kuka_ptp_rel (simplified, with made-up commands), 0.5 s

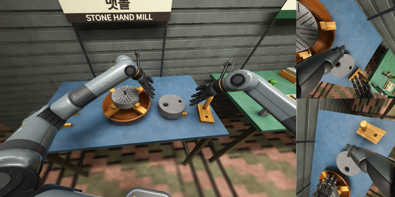R joints 34 65 -28 98 -86 62 -61, 589 -129 1006, 26 94 -24, 26 -30 -92, 28, tips 58 103 74, 33 142 97, 6 153 101, -22 144 97. L joints 46 47 -36 107 82 -68 138, 611 9 1010, 7 -98 -20, -28 -21 94, 28, tips 58 -103 74, 33 -143 96, 6 -153 102, -22 -144 97. Torso joints 619. Base. Camera 130 11 1376, 70 10 -71, 14 -99 0

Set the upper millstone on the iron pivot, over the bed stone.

R: PTP_REL {A1 -1.55, A2 0.36, A3 1.09, A4 -0.54, A5 2.05, A6 -0.30, A7 -0.28}
R: GRIP(28.4)
L: PTP_REL {A1 -0.10, A2 -0.82, A3 -0.76, A4 -0.54, A5 -0.57, A6 0.47, A7 -0.55}
L: GRIP(28.8)
